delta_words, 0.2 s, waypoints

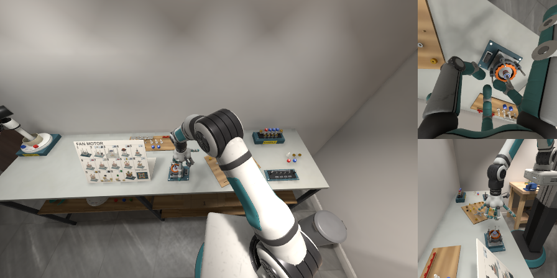R -151 806 487, 0 100 0, -91 0 42, 22, tips 0 -19 132, 113 -36 129, 11 15 132, -11 15 133, -113 -37 129. Base. Camera 1808, 0 76 65, 100 0 0

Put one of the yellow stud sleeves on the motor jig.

R right 52 down 14 near 2 tipaway 0 close 1t500500500i500500501m500500500r500500500l500500501 B500500500
